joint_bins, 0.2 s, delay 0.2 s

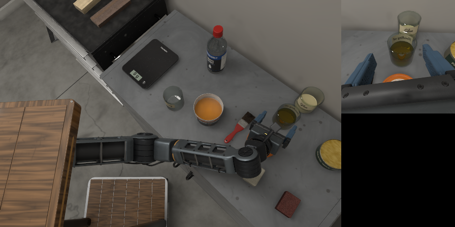R joints 75 52 30 69 29 -82 114, 449 -793 113, 67 -58 -46, -59 -79 15, 94. Torso joints 339. Camera 178 -544 932, 36 13 -92, 1 -99 -14

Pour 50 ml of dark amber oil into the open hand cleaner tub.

128 130 130 124 129 130 132 255 128
